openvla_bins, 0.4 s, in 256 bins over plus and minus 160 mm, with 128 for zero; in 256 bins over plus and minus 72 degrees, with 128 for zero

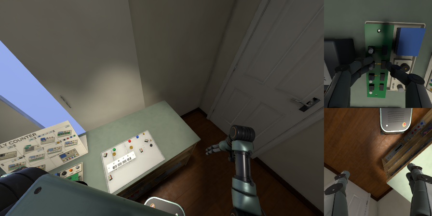R 347 275 640, 0 70 72, -97 -17 16, 126, tips 0 -75 146, 12 74 147, -12 74 147. L -667 488 667, 3 70 71, -45 -62 64, 32, tips 0 25 145, 12 -20 145, -12 -27 146. Base. Head 14 46. Camera 1664, 0 -69 -72

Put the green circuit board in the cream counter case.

128 128 128 128 128 128 255 128 128 128 128 128 128 128 128 128 128 131 131 128 128 128 35 128 128 128 128 128 128 128 128 128 128 128 128 128 128
